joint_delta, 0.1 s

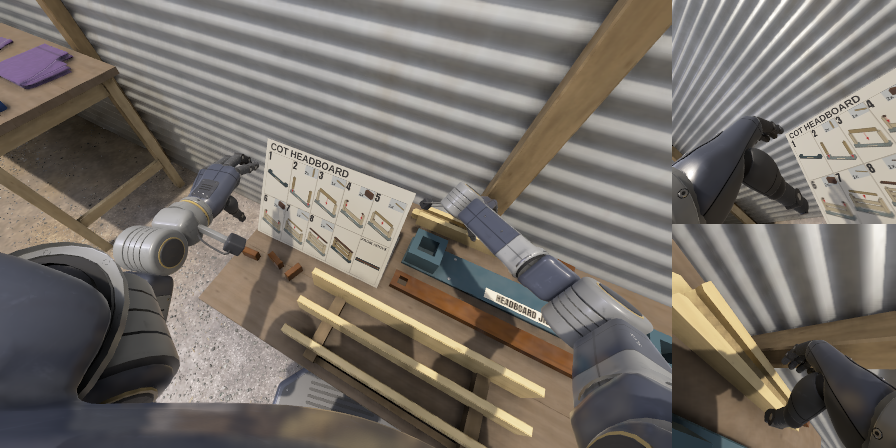R joints 23 54 -81 51 8 -70 50, 627 -278 778, -13 -48 -87, 97 -25 -1, 72, tips 15 3 124, 21 90 125, 4 90 125, -12 91 122, -27 92 108. L joints -39 -30 62 134 38 -44 -9, 421 299 1003, 56 0 -83, -83 1 -56, 96, tips 15 12 123, 21 -106 124, 4 -106 125, -13 -107 122, -28 -104 102. Torso joints 600. Base. Camera 102 18 1449, 53 14 -84, 25 -97 0

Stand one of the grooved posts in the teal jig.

R486498501483493506511500i500500500m500500500r500500500l500501500 L499501500500500499500500 B500500500
